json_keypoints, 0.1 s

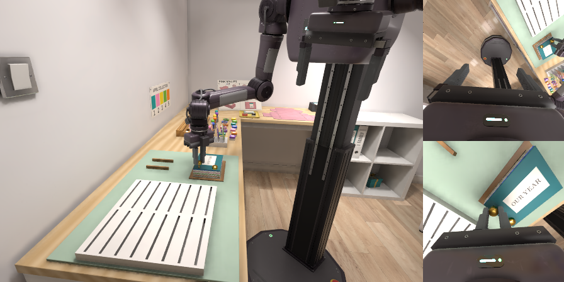R 387 -278 79, 0 0 -100, -100 1 0, 21. L 398 162 421, -15 -10 -98, -1 -99 10, 110. Base. Camera 839 348 465, -59 -72 -36, -78 63 3
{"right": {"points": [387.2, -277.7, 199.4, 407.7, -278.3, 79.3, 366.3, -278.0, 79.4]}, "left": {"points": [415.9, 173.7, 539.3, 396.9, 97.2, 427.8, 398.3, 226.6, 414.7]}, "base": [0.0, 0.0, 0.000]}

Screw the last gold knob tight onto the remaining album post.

{"right": {"points": [386.7, -279.2, 194.0, 396.8, -279.4, 74.0, 376.8, -279.3, 74.0]}, "left": {"points": [415.6, 173.5, 539.3, 396.7, 97.0, 427.9, 398.1, 226.3, 414.7]}, "base": [0.1, 0.1, 0.000]}
